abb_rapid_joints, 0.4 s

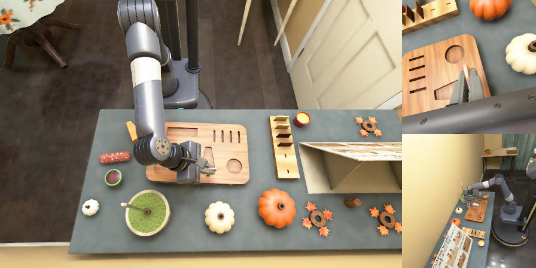R joints -7 33 68 43 75 -91, 562 211 107, 3 66 -75, 100 -4 0, 5. Torso joints 256. Base. Camera 724 166 734, -41 3 -91, 1 100 2
MoveAbsJ [-7.2,33.5,68.0,42.6,75.1,-90.5], vmax, fine, tool0;
g_MoveTo 5.3;
Set_torso [255.7];
Set_base [0.0,0.0,0.0];

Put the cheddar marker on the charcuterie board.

MoveAbsJ [-6.9,33.7,68.4,43.0,74.7,-91.3], vmax, fine, tool0;
g_MoveTo 4.6;
Set_base [0.1,-0.1,0.0];
